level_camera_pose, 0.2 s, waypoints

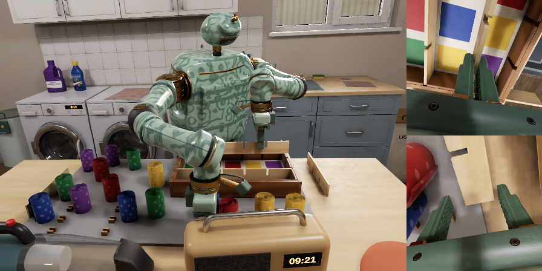R -11 456 534, -1 100 0, -7 0 -100, 58. L 175 389 869, 1 100 -1, 8 1 100, 4. Base. Camera 504, -2 37 93, 100 4 0
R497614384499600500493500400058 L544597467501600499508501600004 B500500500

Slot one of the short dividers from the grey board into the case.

L544598467501600499508501600000
